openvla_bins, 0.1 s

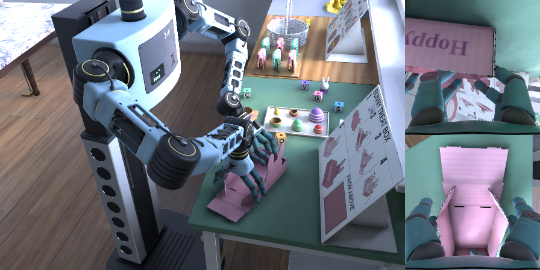R 112 161 1215, 7 80 60, -80 -31 51, 112, tips 19 -75 126, 19 75 126, -19 75 126, -19 -76 126. L 220 69 1314, 61 79 -7, 61 -41 68, 34, tips 19 27 131, 19 -24 131, -19 -28 131, -19 12 126. Base. Camera 1648, -7 -80 -60

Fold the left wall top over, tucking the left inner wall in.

128 128 128 128 128 128 255 128 128 128 128 128 128 128 128 128 128 128 128 128 126 127 128 128 128 37 128 126 127 128 132 127 128 132 127 128 123 127 128 128 128
